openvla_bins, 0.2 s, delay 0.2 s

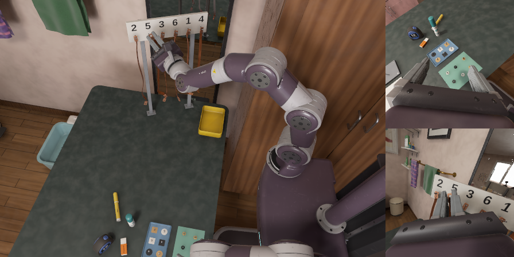R -139 -316 997, -56 -75 37, 78 -62 -7, 12. L -2 421 983, -62 -6 78, 77 -25 59, 94. Camera 1181, 4 -56 -83

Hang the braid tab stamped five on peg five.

128 127 130 128 128 128 0 128 128 128 128 128 128 255
